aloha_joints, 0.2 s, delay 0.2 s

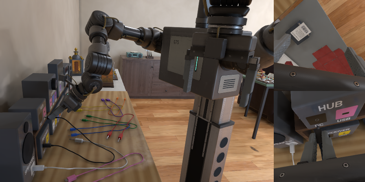R joints 103 -1 -130 89 -68 -30 24, 668 -128 184, 68 -25 -68, -35 -94 0, 12. L joints 152 50 -133 117 -83 36 165, 414 397 414, 0 0 -100, -34 94 0, 110. Torso joints 782. Base. Camera 768 669 534, -49 -82 -29, -86 50 6
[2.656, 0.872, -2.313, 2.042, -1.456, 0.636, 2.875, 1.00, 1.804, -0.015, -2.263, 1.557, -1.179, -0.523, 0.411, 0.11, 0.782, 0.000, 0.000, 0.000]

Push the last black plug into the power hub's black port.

[2.656, 0.871, -2.312, 2.042, -1.455, 0.636, 2.876, 1.00, 1.805, 0.013, -2.245, 1.514, -1.140, -0.460, 0.323, 0.00, 0.782, 0.000, 0.000, 0.000]
